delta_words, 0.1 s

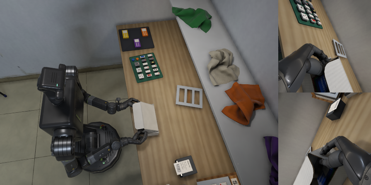R 79 1318 378, 61 0 79, 76 29 -58, 15, tips 13 31 126, 24 55 126, 9 66 130, -10 43 57, -22 41 52. L 52 1318 589, 95 16 -27, -22 -29 -93, 4, tips 16 -37 125, 24 -56 126, 6 -57 127, -10 -43 57, -21 -41 52. Base. Camera 2234, 3 88 47, 100 -3 0

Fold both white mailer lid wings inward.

R left 1 down 2 ccw 1 open 2t500500500i500501500m500501500r500500500l500500500 L right 1 down 1 near 1 cw 1 close 4t503492498i499503499m499510495r500500500l500500500 B500500500
